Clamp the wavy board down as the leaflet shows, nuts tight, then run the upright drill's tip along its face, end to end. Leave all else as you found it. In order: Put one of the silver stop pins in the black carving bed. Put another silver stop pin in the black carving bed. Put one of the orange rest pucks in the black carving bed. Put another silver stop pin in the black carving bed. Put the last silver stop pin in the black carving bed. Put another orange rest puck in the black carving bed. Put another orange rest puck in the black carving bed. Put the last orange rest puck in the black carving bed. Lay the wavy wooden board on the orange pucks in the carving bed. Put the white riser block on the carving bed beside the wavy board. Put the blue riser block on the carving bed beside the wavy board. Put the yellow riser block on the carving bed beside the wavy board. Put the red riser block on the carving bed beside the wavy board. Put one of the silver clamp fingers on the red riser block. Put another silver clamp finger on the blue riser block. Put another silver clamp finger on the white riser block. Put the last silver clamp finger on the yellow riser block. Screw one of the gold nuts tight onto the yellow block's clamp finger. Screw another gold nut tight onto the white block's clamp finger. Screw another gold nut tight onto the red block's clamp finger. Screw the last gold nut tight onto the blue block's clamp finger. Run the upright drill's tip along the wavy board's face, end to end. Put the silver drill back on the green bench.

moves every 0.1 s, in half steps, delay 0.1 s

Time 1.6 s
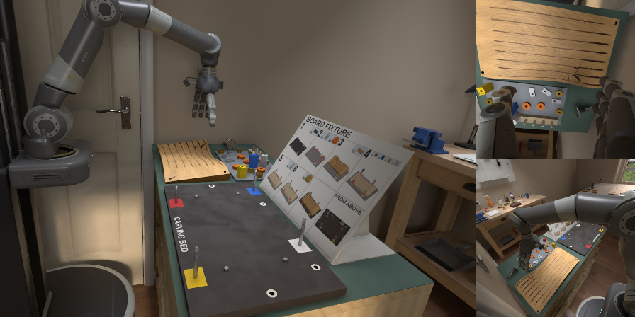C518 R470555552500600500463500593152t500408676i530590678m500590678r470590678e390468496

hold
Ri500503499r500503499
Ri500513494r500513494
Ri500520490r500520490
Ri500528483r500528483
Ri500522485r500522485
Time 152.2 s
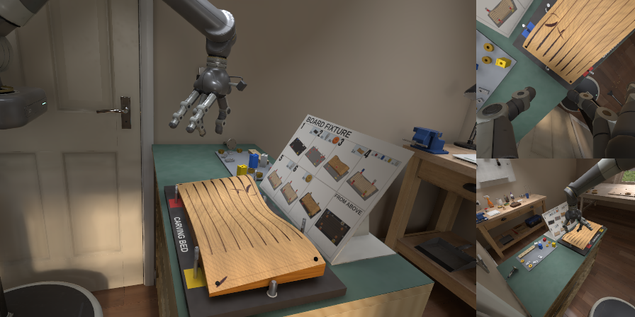C518 R484547463496600494447492416058t500451676i530625657m500532678r470625657e396433457

R494496501t500512500 B509500500
Rt500512500 B516500512
Rt500507498i500498502m500488497r500497503 B530500523
R507506505t500504500i500501500m500499500r500500501 B543501533
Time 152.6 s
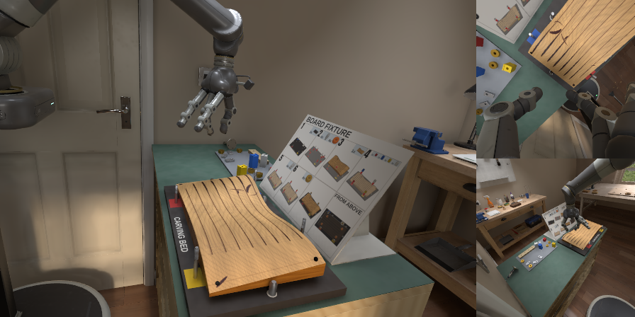C518 R489545467496600494447493415042t500464676i530625657m500530678r470625657e403433459

Rt500506498i500498501m500492498r500498502 B552502540
R499498504t500502500i500500499m500506501r500501499 B556502543
Ri500501499 B555502541
Rr500503497 B550502537
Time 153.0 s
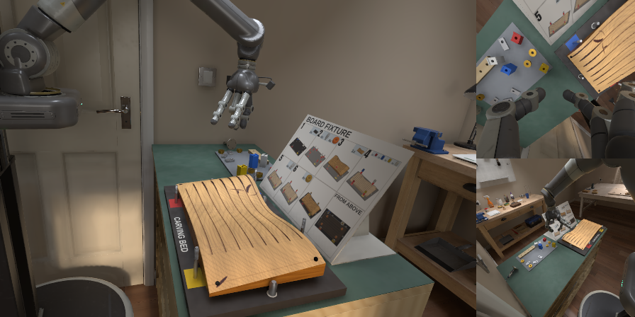C518 R507546496497600493458492410034t500469675i530620661m500526677r470622659e421433476

B540501530
Rt500500501 B527501519
R497498495r500504496 B513500509
Ri500502498
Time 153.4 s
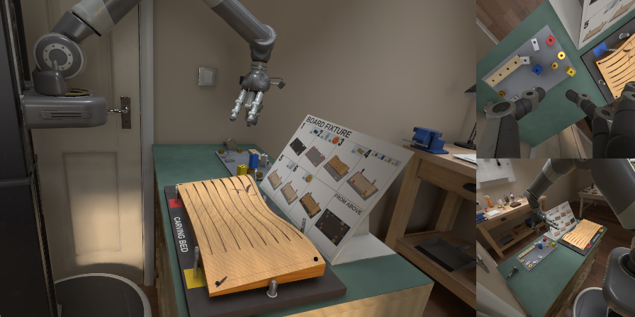C518 R516546516497600492465492407038t500468676i530623658m500530678r470622660e434433491

hold
R500498498
hold
hold
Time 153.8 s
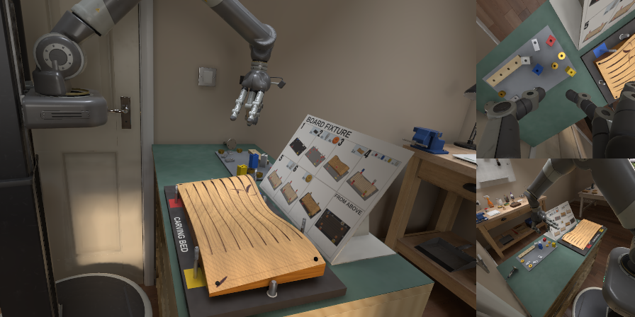C518 R516546515497600493465492407038t500468676i530623659m500530678r470622659e435433491

hold
hold
hold
hold
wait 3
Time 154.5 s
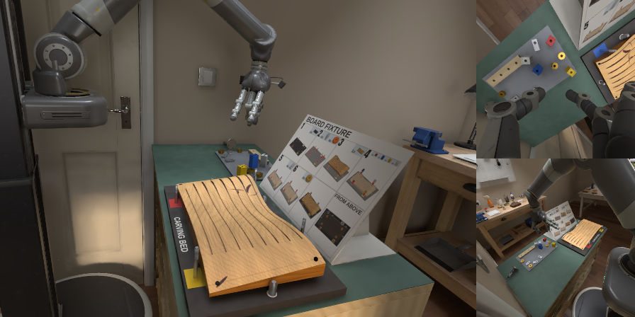C518 R516546515497600493465492407038t500468676i530623659m500530678r470622659e435433491

hold
R520488518500498500500
R543478540500496500500
R562486563500494500500
R574500572500492500500
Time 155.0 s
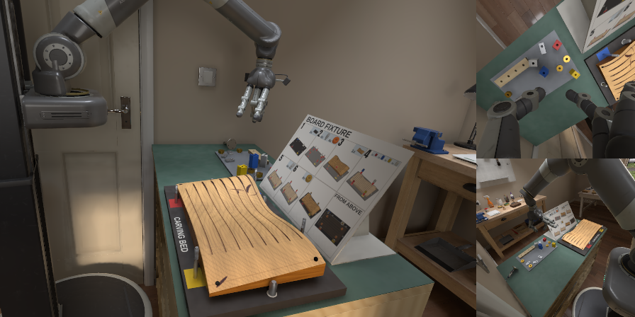C518 R523543521498600493467492406038t500468676i530623659m500530678r470622659e437436493

R564524562500492500500
R546550544
R525572521
R509584504
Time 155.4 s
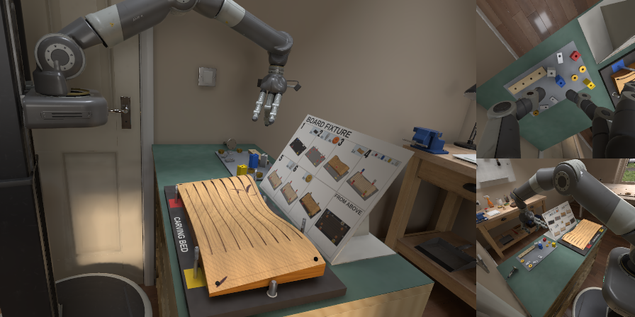C518 R535550533497600492471491405038t500468676i530623659m500530678r470622659e448453501

R500590500
R500588498
R500580500e518530498
R500568498
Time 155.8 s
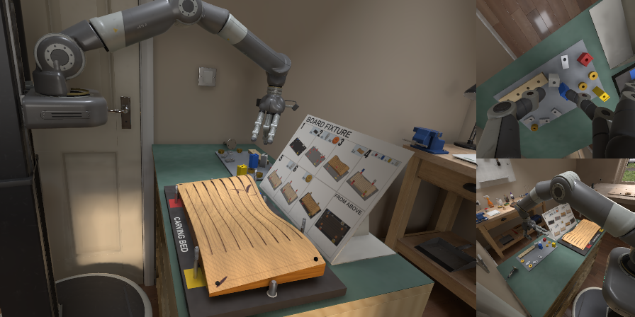C518 R535569533497600492471492405038t500468676i530623659m500530678r470622659e452461503

R500540498
R500514500
hold
hold
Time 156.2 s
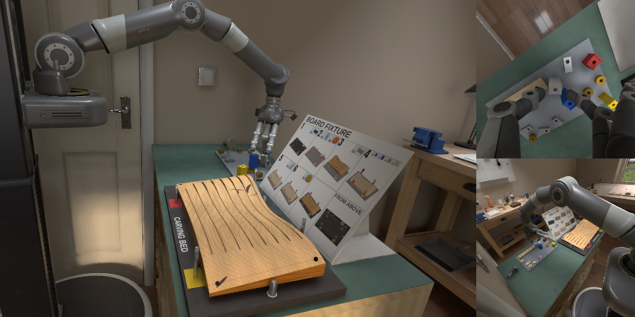C518 R535577533498600493471492405038t500468676i530623659m500530678r470622659e455465503

hold
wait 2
R500518500500498500500
R500536500t500505500i500502498m500497501r500503498
R500538500m500496501
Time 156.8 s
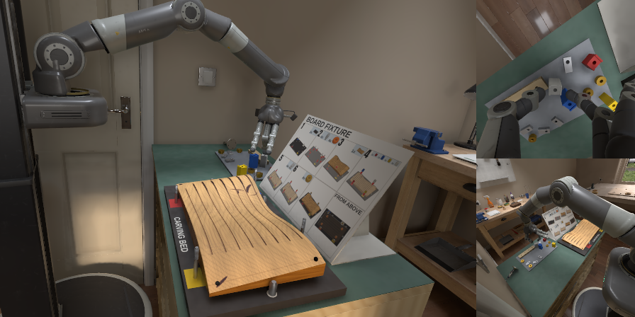C518 R535578533498600493472492404038t500468676i530623659m500530678r470622659e455466503

R500526500t500506500m500496500
R498514498t500506500m500494500
Rt500501499m500498499
Rt500503499i500500499m500494499r500496503
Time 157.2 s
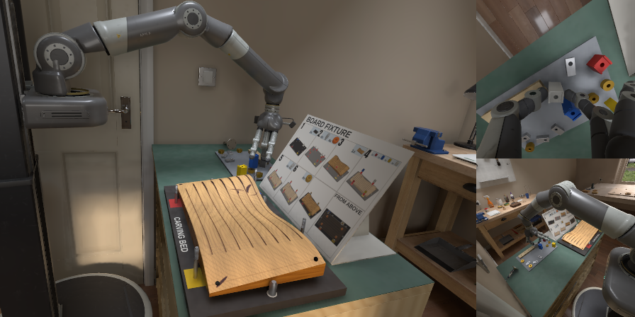C518 R535585533498600492472492404028t500474676i530622659m500526678r470624657e456469504

Ri500498502r500493506
Rt500503499i500497502r500493506
Ri500499501r500494505
Ri500499500r500493505
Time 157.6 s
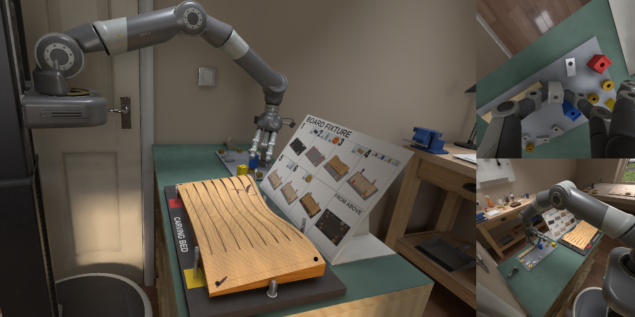C518 R535584533498600493472492404026t500474676i530618663m500524678r470619662e456469504

R500496500i500501499r500494504
R500484500
R500466500i500496503
R500440500
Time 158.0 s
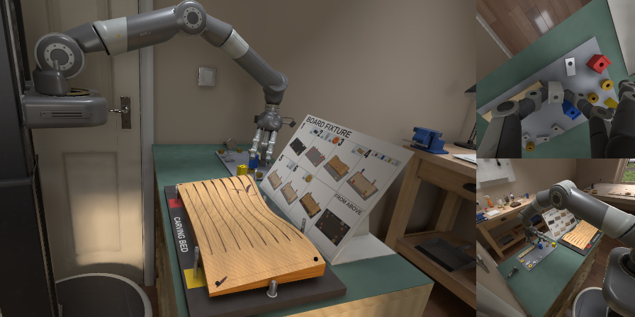C518 R535583533498600493472492404026t500475676i530617664m500524678r470612667e456468504

R499416496
R496402480
R493402458498496502500
R488432425498490502500
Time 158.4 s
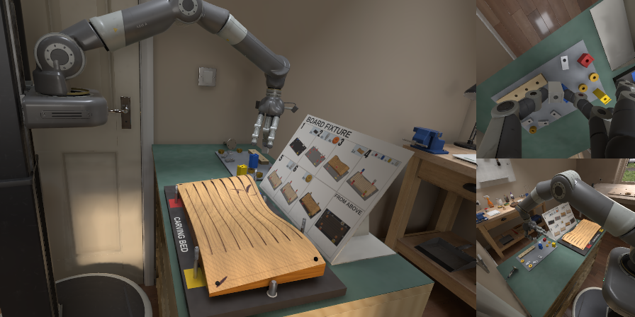C518 R535566532498600493472493404026t500475676i530613667m500524678r470612667e452458502

R485470397500486500500e481442439
R482490383500484500500
R483496379500484502500
R486498382500486502500
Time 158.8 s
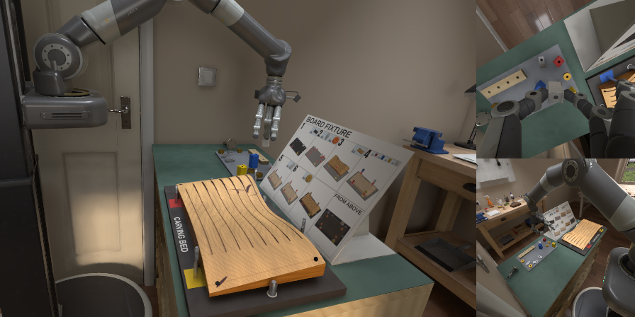C518 R532557511499600492481492402026t500475676i530613667m500524678r470612667e447445490

R488500382498486502500
R491500379498486500500
R496500380500486500500
R498498382500486500500
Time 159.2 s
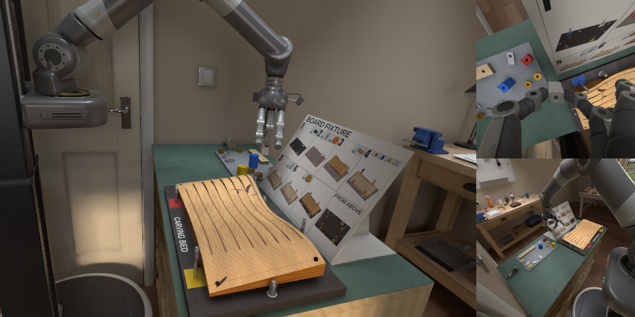C518 R529557485500600492493492401026t500475676i530612667m500524678r470612667e444439478

R500498382498486500500e500494441
R504500381498486500500
R507500378500486500500
R512500381500486500500
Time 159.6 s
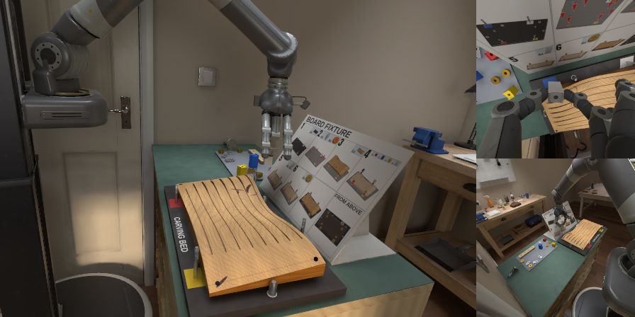C518 R529557458500600492504492400026t500475676i530612667m500524678r470612667e444438465

R514500383498486500500
R516500382498486500500
R520500381500486500500
R523498383500486500500
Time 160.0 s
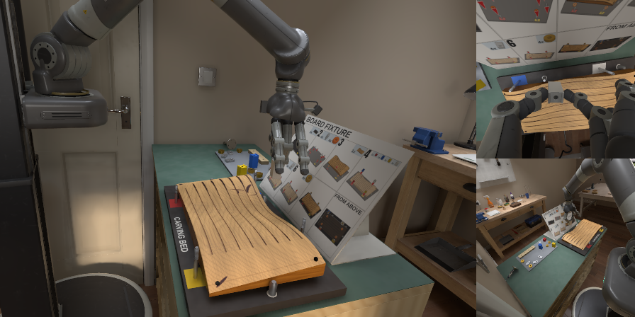C518 R532557435501600492514492401026t500475676i530612667m500524678r470612667e446441453

R527500384500486500500e515542436
R529500386500486498500
R528502388500486498500
R521514414500488498500
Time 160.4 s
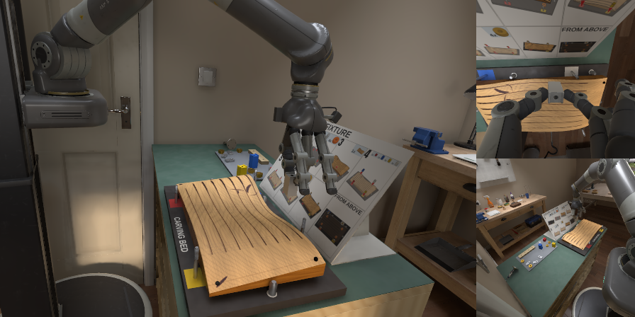C518 R538557410501600493525492403026t500475676i530612667m500524678r470612667e450451439

R513526446
R507518476498498498500
R503504493
hold
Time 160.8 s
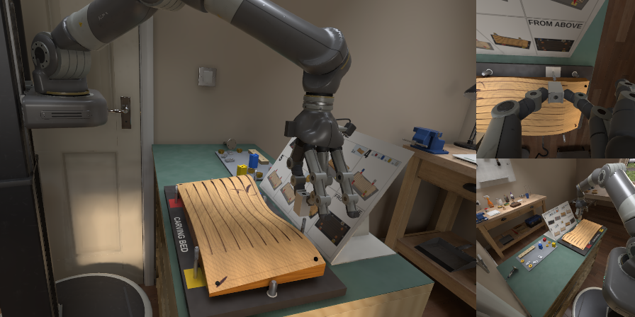C518 R542560393502600493531493405026t500475676i530612667m500524678r470612667e453460432

R498500500500500500500
R500500500
hold
hold
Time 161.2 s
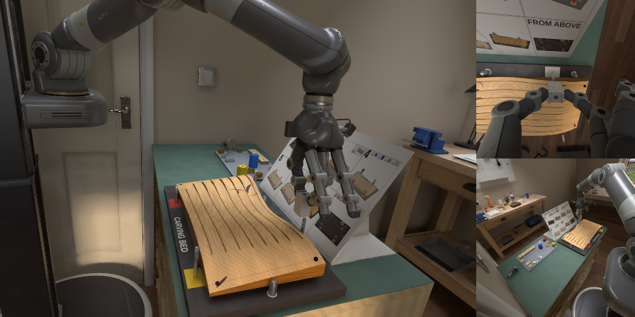C518 R542560393502600492532492406026t500475676i530612667m500524678r470612667e453460432

hold
hold
R509504504
R518508508500498500500
R516512507
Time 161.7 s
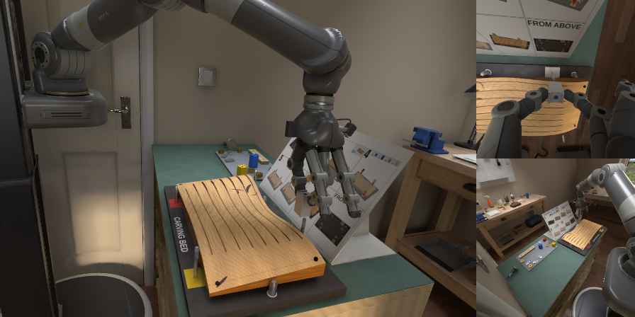C518 R543561393502600492532492406026t500475676i530612667m500524678r470612667e454461433

R507512503
R500510500
R498508500
R498508500
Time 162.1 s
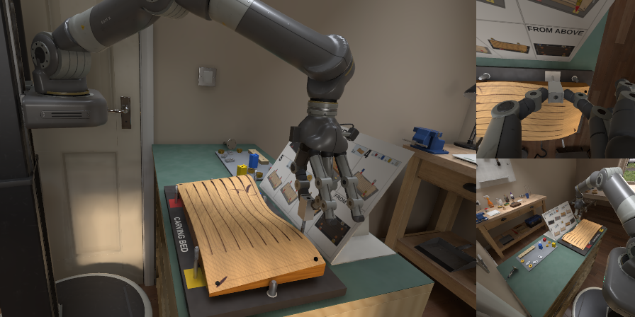C518 R545563394502600492533492406026t500475676i530612667m500524678r470612667e455464433

R500510500
R500516500
R502524500
R500530502
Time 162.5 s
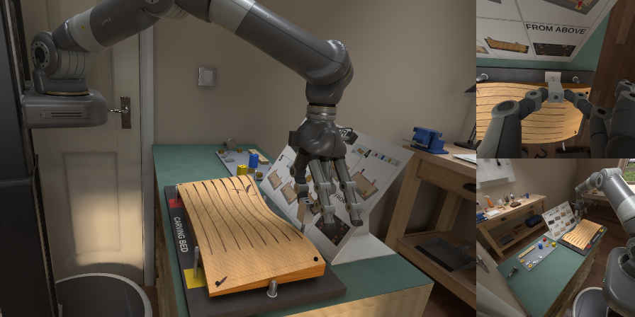C518 R545566394502600492533492406026t500475676i530612667m500524678r470612667e456465433

R500532502
R500532500
R500536498
R500538498
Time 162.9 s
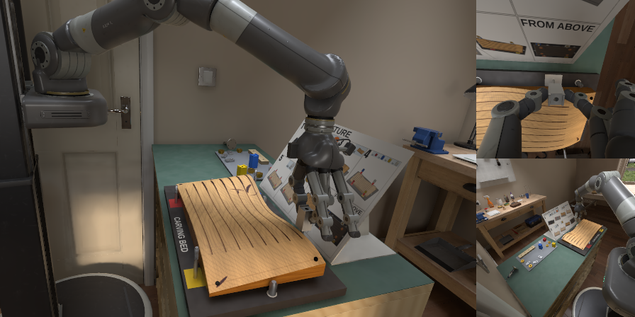C518 R545573394502600492533492406025t500475675i530612667m500524678r470612667e457468432

R500534500
R498526500
R498522500
R500512500
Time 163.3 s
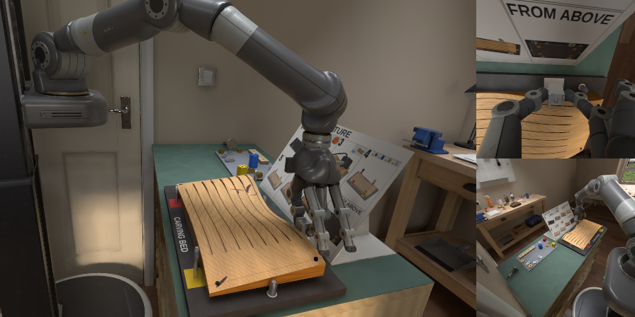C518 R545580394502600492533492406025t500475675i530612667m500524678r470612667e458472432

hold
hold
hold
hold
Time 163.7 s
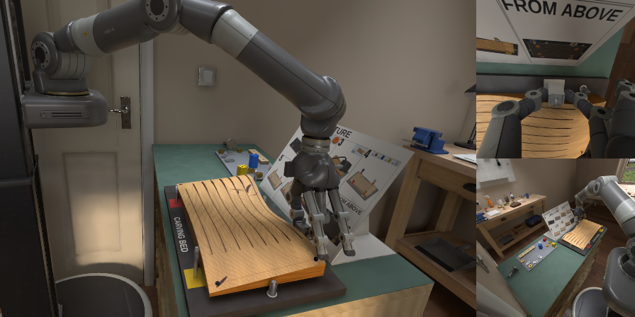C518 R545582394502600492533492406025t500475675i530612667m500524678r470612667e459473431

Rt500501500m500498499
R500498500t500501500m500499500
Rt500498500m500502500
Rt500497500m500503500
Rt500496500m500504500
Ri500501499r500501499
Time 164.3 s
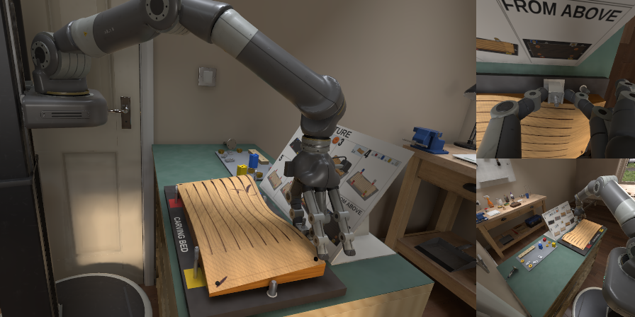C518 R545582394502600492533492406030t500473676i530612667m500526678r470612667e459473431

Ri500503497r500504498
Ri500508494r500508494
Ri500509493r500509493
Ri500508494r500507494
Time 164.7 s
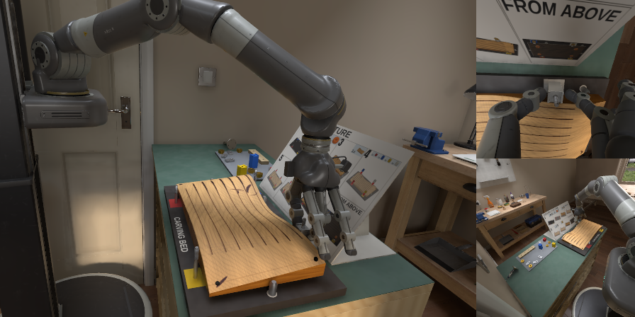C518 R545582394502600492533492406035t500470676i530618663m500528678r470617663e459473431

Ri500505496r500506495
Rt500499500i500503497
hold
Ri500501499r500501499
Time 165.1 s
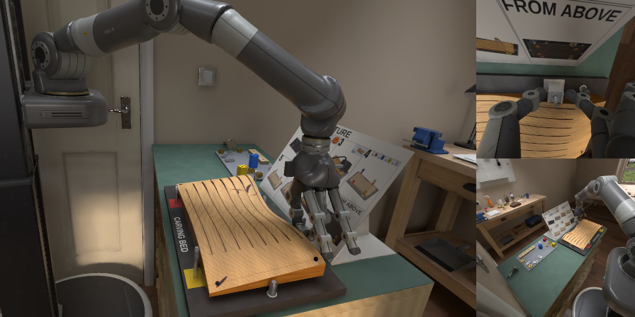C518 R545582394502600492533492406035t500470676i530623659m500528678r470624658e459473431

Ri500504496
hold
Ri500504496
Ri500504496
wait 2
R500470500t500499500m500501500
R498438502
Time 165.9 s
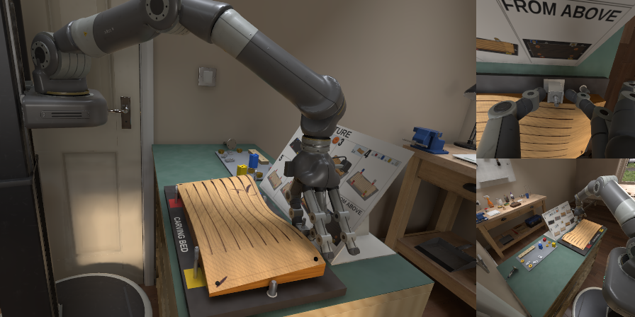C518 R545581394502600492533492406035t500469676i530622660m500528678r470624657e459473431

R488416513500496500500
R473418528500490500500t500499500e467426509
R455446550500482500500
R438480566500474502500
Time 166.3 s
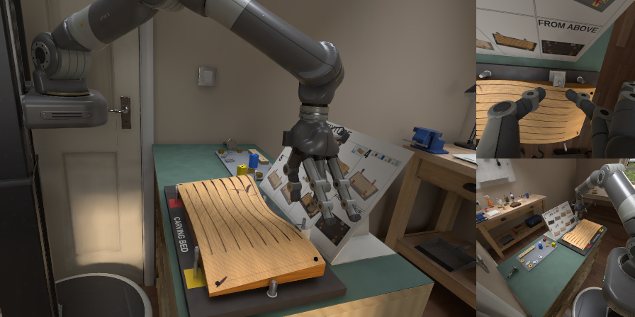C518 R541565398504600492538491408037t500469676i530622660m500529679r470624657e454460433

R429498580500468502500
R424500587500464502500
R421498594502462502500
R424498597502462502500
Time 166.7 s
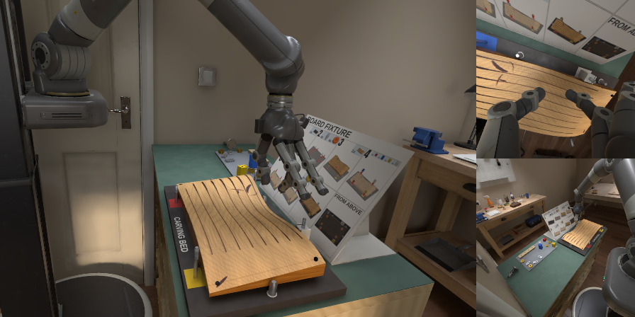C518 R525564416505600493560491420038t500468676i530622660m500529679r470624657e443442439

R432500604500462502500
R438500607500460502500e463458528
R445500609500458502500e468466523
R451500610500456502500
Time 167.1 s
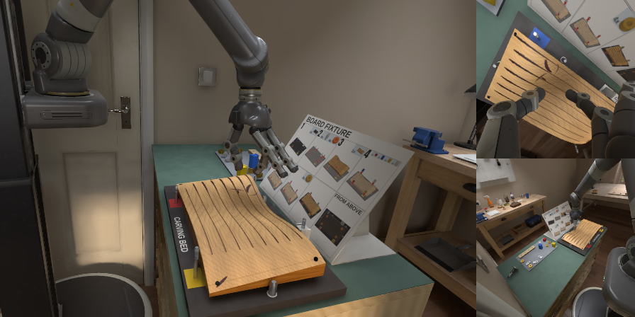C518 R510563439507600495581491442038t500468676i530622660m500529679r470624657e432430446

R463502616500454502500
R472500622500454502500
R484500622502454502500
R497500621502452502500
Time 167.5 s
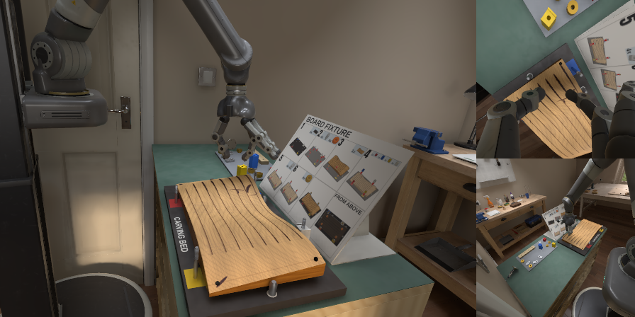C518 R503564465508600497596491474038t500468676i530622660m500529679r470624657e428425454

R509500621500452502500
R519500621500454502500
R531500618500454500500
R541500616502454500500e544536524
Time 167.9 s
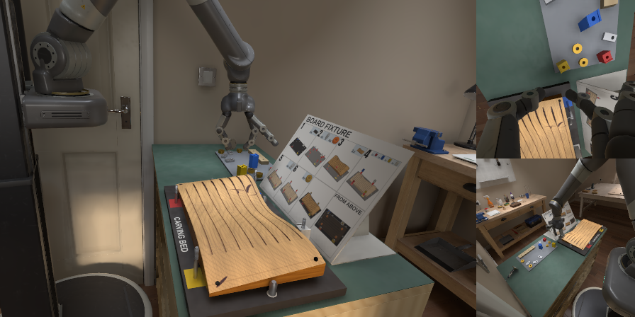C518 R505564492508600500599492510038t500468676i530622660m500529679r470624657e432427461

R548500613502456500500e550544524
R555500607500458500500e554550532
R555510599502462500500
R548524584502464500500
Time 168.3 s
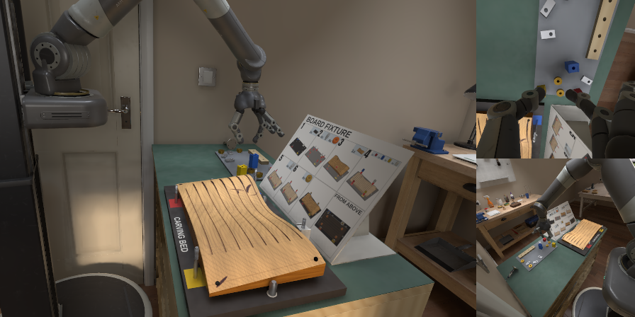C518 R516564516506600503590493543038t500468676i530622660m500529679r470624657e443436468

R535542558502474498500
R519558533
R507548513
R502522502
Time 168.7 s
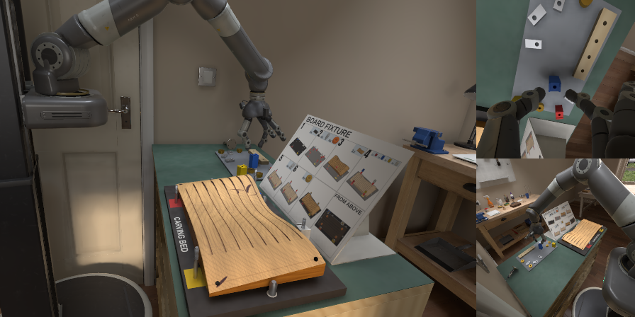C518 R522574528506600504583493556038t500468676i530622660m500529679r470624657e453448475

hold
hold
R500500498500500500500
hold
hold
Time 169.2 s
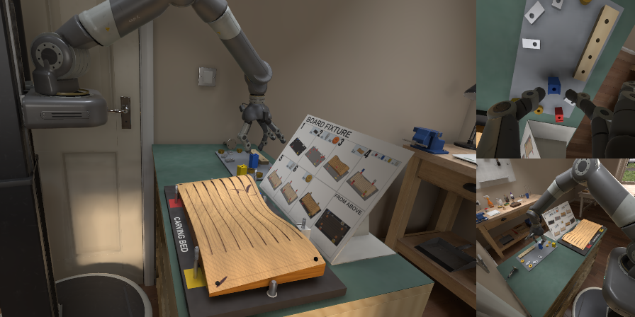C518 R522575528506600505583492555038t500468676i530622660m500529679r470624657e454450475

R498502500
R498518500
R500536500t500504500i500503497m500495500
R502538500t500505500m500494500
R500528500t500505500m500494500
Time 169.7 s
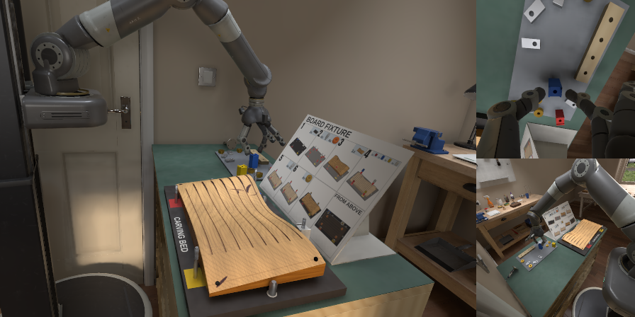C518 R522579528506600504583492555037t500469676i530622660m500529679r470624657e455452476

R500514500t500505500m500495499
Rt500501500m500498499
Rt500502499i500502498m500494498r500497503
Rt500502499i500499500r500493506
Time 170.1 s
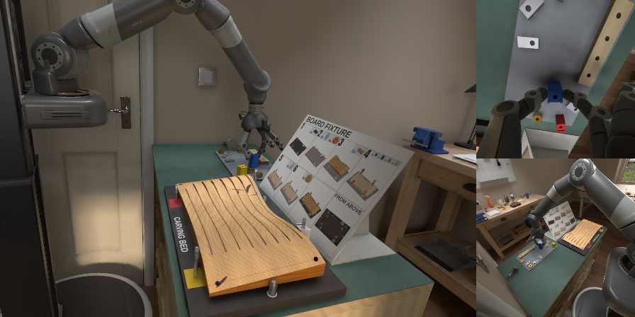C518 R522583528506600505583492555026t500473676i530621660m500523678r470624657e456454476

Rt500503499i500498501r500493506
Ri500499501m500496499r500493505
Ri500501499r500494504
R498496500r500494504
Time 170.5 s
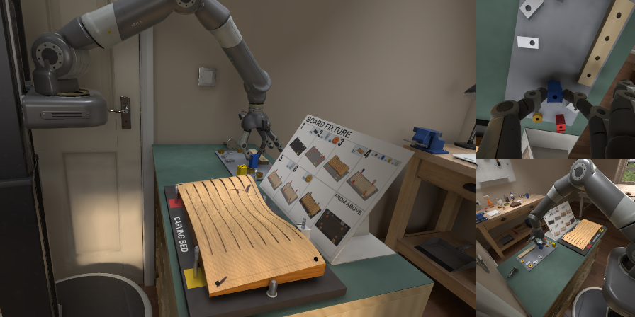C518 R522583528506600505583492555026t500473676i530615665m500522678r470617663e456454476

R500482500
R500462500i500498501r500497502
R500432500i500496503
R500408498
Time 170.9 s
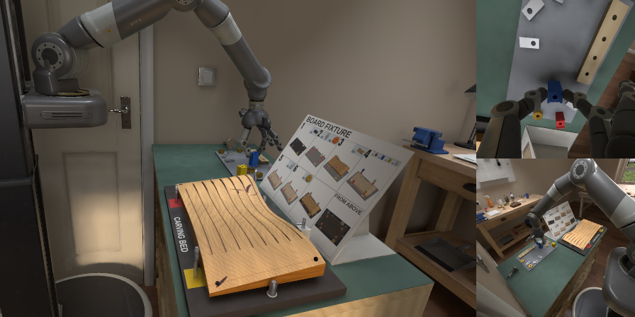C518 R522579528506600505583492555026t500473676i530616664m500522678r470612667e455452476

R496398491500502500500i500496503
R489404478500510500500e459448478
R478434455500532502500e456450476
R468468433498554502500e457454480
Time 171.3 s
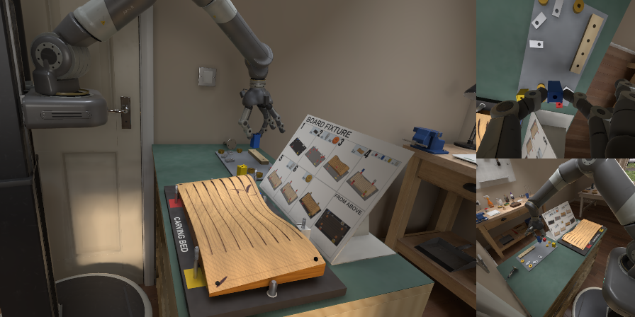C518 R521558525507600505585491553026t500473676i530612667m500522678r470611667e446440472

R467490421498564502500
R469496419500564500500
R473500418500562500500
R479500419500562502500
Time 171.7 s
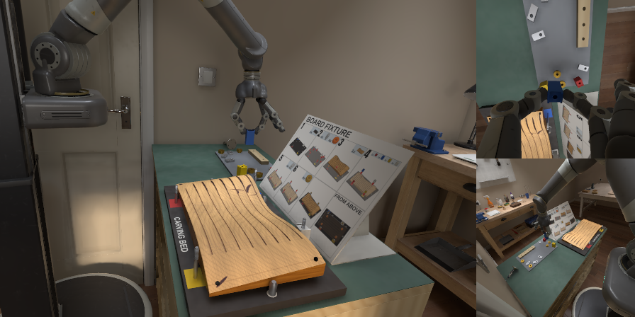C518 R514554509508600501599492510026t500473676i530611668m500522678r470611667e437431468

R486500421498564502500
R492500422498564500500
R498500423500562500500
R505498423500562500500
